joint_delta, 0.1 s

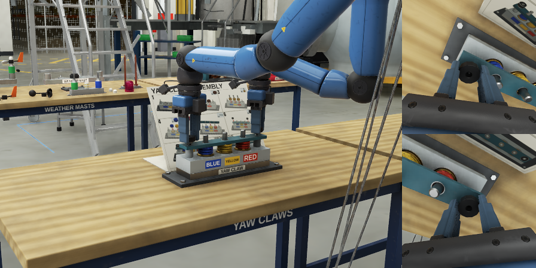R joints 18 -9 118 0 -109 171, 359 -307 127, 0 0 -100, -16 -99 0, 34. L joints -37 39 50 0 -90 -172, 537 -134 127, 0 0 -100, -48 -87 0, 34. Torso joints 834. Base. Camera 211 1253 463, 20 -95 -22, -98 -21 1

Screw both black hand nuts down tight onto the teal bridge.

R500500499500500499512 L500498502500499504512 B500500500
